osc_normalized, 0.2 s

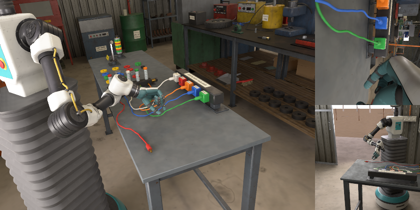R 297 -461 964, 0 -73 -69, 100 0 0, 14, tips 15 26 125, 15 67 125, 7 43 74, -10 40 66, -21 39 59. Base. Camera -476 -1048 1474, 70 55 -44, 58 -81 -9

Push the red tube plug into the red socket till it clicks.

[-0.202, -0.032, -0.012, 0.008, -0.011, -0.216, 0.72, 0.000, 0.000, 0.000, 0.000, 0.000, 0.000, 0.000, 0.000, 0.000, 0.000, 0.000, 0.000, 0.000, 0.000, 0.000, 0.000, 0.000, 0.000]
